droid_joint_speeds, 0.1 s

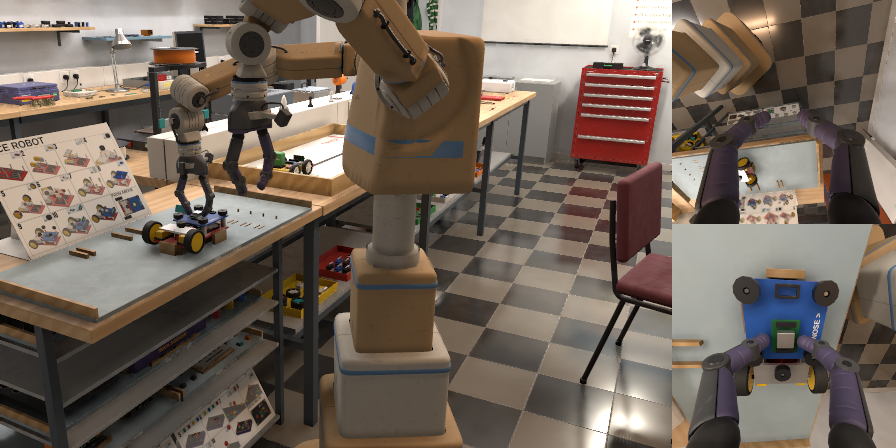R joints 90 8 -119 49 -68 22 -15, 486 -216 91, -6 3 -100, -85 52 7, 32, tips 0 -25 146, 0 23 146. L joints 141 46 -123 128 -74 30 37, 308 309 301, 0 -1 -100, 63 78 0, 31, tips 0 24 146, 0 -23 147. Torso joints 607. Base. Camera 240 1385 588, -7 -95 -32, -100 7 2

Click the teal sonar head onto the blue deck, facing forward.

[0.18, 0.10, 0.10, 0.22, -0.15, -0.01, 0.05, 0.76, 0.000, 0.000, 0.000, 0.000, 0.000, 0.000, 0.00, 0.00, 0.00, 0.00, 0.00, 0.00, 0.00, 0.75, 0.000, 0.000, 0.000, 0.000, 0.000, 0.000, 0.000, 0.000, 0.000, 0.00]
